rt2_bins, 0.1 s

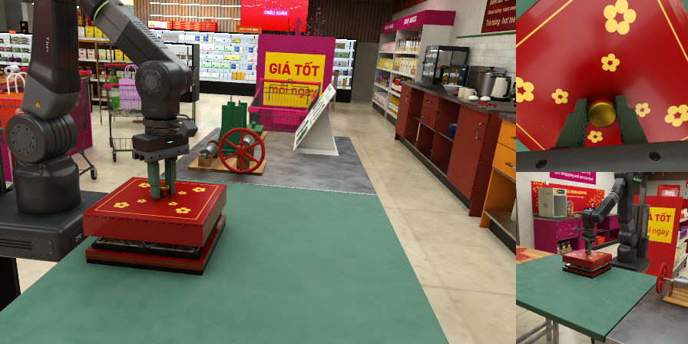R 398 -124 943, 0 0 -100, -50 -87 0, 29. Base. Camera 671 -900 1238, -9 95 -29, 99 11 5

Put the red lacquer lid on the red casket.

0 128 128 124 128 128 128 211 128 128 128
